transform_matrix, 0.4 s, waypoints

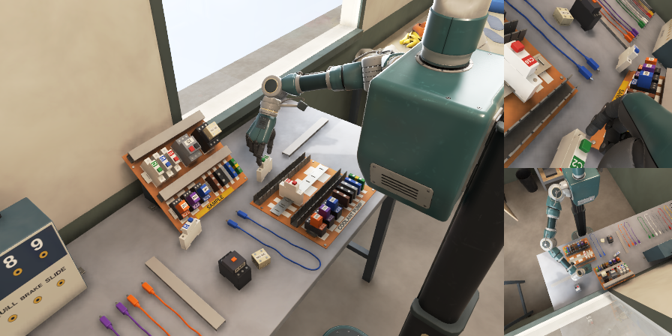R 542 -164 76, 0 0 -100, -21 98 0, 34, tips 15 13 124, 15 80 125, 6 43 75, -10 40 66, -22 39 60. Base. Camera -97 597 883, 51 -56 -65, -75 -66 -3
matrix: -0.978 -0.208 0.002 0.542 -0.208 0.978 0.002 -0.164 -0.002 0.002 -1.000 0.076; gripper: 0.034; thumb: 0.015 0.013 0.124; index: 0.015 0.080 0.125; middle: 0.006 0.043 0.075; ring: -0.010 0.040 0.066; little: -0.022 0.039 0.060
base: 0.000 0.000 0.000

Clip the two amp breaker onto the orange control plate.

matrix: -0.978 -0.208 0.009 0.542 -0.208 0.978 0.000 -0.164 -0.009 -0.002 -1.000 0.064; little: -0.021 0.039 0.060
